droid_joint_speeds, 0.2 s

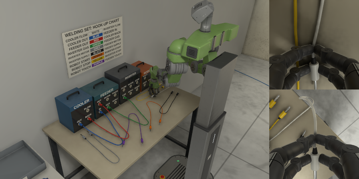R joints 30 -30 91 53 118 150 -138, 403 -388 223, 0 0 -100, -69 -72 0, 0, tips 18 -3 146, 18 7 147, -18 13 145, -18 -11 145. L joints -39 29 31 16 28 -87 64, 491 -148 14, 0 -4 -100, -100 0 0, 0, tips 18 5 147, 18 -8 146, -18 -12 145, -18 13 145. Torso joints 836. Base. Camera -601 1341 1227, 56 -63 -53, -74 -67 1

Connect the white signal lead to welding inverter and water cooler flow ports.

[0.00, 0.00, 0.00, 0.00, 0.00, 0.00, 0.00, 1.00, 0.000, 0.000, 0.000, 0.000, 0.000, 0.000, 0.000, 0.000, 0.000, 0.000, 0.000, 0.000, 0.00, 0.00, 0.00, 0.00, 0.00, 0.00, 0.00, 1.00, 0.000, 0.000, 0.000, 0.000, 0.000, 0.000, 0.000, 0.000, 0.000, 0.000, 0.000, 0.000, 0.000, 0.000, 0.000, 0.00]
